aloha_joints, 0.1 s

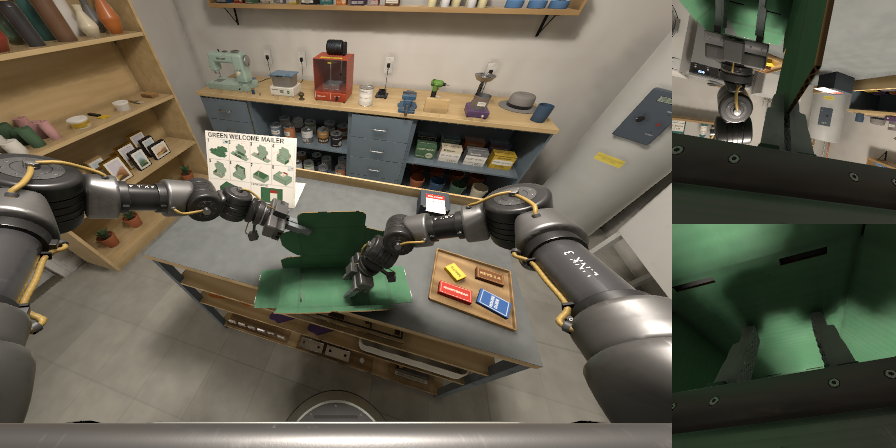R joints 78 17 -119 90 -34 -2 68, 486 -37 18, -2 42 -91, -100 -4 0, 56. L joints 91 35 -124 91 -3 27 72, 572 87 204, 3 -85 -52, 100 3 1, 3. Torso joints 828. Base. Head 0 47. Camera 128 0 704, 68 0 -73, 0 -100 0
[1.594, 0.617, -2.156, 1.590, -0.055, 0.479, 1.249, 0.02, 1.365, 0.295, -2.072, 1.567, -0.597, -0.036, 1.181, 0.50, 0.828, 0.000, 0.000, 0.000, 0.000, 0.820]

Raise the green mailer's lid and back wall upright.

[1.595, 0.610, -2.157, 1.579, -0.061, 0.491, 1.253, 0.00, 1.368, 0.318, -2.070, 1.609, -0.583, -0.093, 1.187, 0.51, 0.827, 0.000, 0.000, 0.000, 0.000, 0.819]
